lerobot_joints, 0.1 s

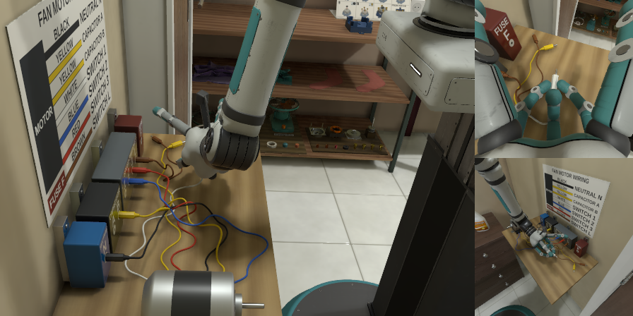R joints -31 62 103 112 -61 124, 534 48 59, 25 -79 -56, -73 22 -65, 86, tips 0 -119 127, 112 -36 129, 9 9 144, 12 -17 93, -12 -4 145. Torso joints 863. Base. Camera 492 847 556, -4 -85 -53, -100 1 7
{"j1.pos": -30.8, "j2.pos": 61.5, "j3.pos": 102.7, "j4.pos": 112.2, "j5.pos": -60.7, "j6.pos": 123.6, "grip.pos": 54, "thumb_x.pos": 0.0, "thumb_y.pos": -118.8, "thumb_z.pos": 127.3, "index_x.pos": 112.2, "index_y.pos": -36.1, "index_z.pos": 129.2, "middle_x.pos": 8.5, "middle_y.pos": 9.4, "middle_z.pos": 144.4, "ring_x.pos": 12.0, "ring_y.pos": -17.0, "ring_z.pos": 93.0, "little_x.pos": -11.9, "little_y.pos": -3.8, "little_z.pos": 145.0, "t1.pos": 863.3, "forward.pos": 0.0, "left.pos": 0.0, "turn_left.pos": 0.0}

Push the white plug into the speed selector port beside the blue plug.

{"j1.pos": -33.2, "j2.pos": 59.7, "j3.pos": 107.3, "j4.pos": 105.3, "j5.pos": -58.4, "j6.pos": 124.8, "grip.pos": 45, "thumb_x.pos": 0.0, "thumb_y.pos": -118.9, "thumb_z.pos": 127.1, "index_x.pos": 112.2, "index_y.pos": -36.0, "index_z.pos": 129.2, "middle_x.pos": 3.5, "middle_y.pos": 5.2, "middle_z.pos": 141.1, "ring_x.pos": 12.0, "ring_y.pos": -16.9, "ring_z.pos": 93.0, "little_x.pos": -6.4, "little_y.pos": -0.8, "little_z.pos": 142.0, "t1.pos": 863.3, "forward.pos": -0.1, "left.pos": 0.1, "turn_left.pos": 0.0}
